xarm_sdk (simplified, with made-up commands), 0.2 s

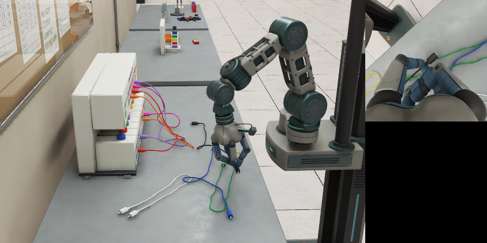R 344 261 61, -18 -2 -98, 97 13 -19, 0, tips 0 -17 155, -23 0 94, 0 -3 147, 16 0 122. Base. Camera 565 1698 789, -3 -93 -37, -100 4 -1
arm.set_servo_cartesian([344.3, 260.7, 60.9, -169.3, -0.4, 97.6])
arm.set_gripper_position(0)
arm.move_thumb(0.0, -17.2, 155.1)
arm.move_index(-23.0, 0.0, 94.1)
arm.move_middle(0.0, -3.5, 147.0)
arm.move_ring(15.9, 0.0, 122.4)
base.move(0.0, 0.0, 0.0)

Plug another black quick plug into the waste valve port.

arm.set_servo_cartesian([352.3, 248.8, 76.1, -170.2, 0.3, 94.5])
arm.set_gripper_position(2)
arm.move_thumb(0.0, -8.1, 150.1)
arm.move_index(-23.9, 0.0, 98.0)
arm.move_middle(0.0, -4.5, 146.0)
arm.move_ring(22.4, 0.0, 112.0)
